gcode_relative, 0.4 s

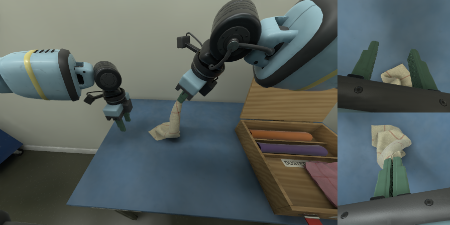R 512 -10 241, 33 33 -88, 84 -53 12, 2. L 510 216 100, 0 0 -100, 100 1 0, 45. Base. Head 5 42. Camera 207 7 450, 74 6 -67, 9 -100 0

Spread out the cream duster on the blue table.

T1 G91 G1 X30.0 Y25.0 Z51.8 A5.4 B-5.3 C0.6 S0.0
